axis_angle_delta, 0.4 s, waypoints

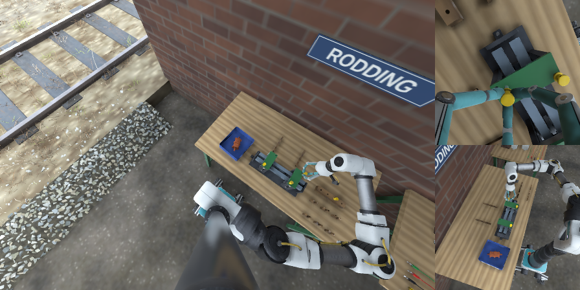R 489 -314 196, -3 6 -100, -50 86 7, 9, tips 0 -11 199, 9 6 199, -9 6 200. Base. Camera 22 23 1119, 29 23 -93, 61 -79 -1

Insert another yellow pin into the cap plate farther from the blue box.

position: 2.0 0.1 -1.0; rotation: -0.80 -0.60 0.00 0.4; gripper: 0.0; thumb: 0.0 0.6 -0.2; index: -1.1 -0.6 -0.4; middle: 1.1 -0.6 -0.4
base: 0.0 0.0 0.0
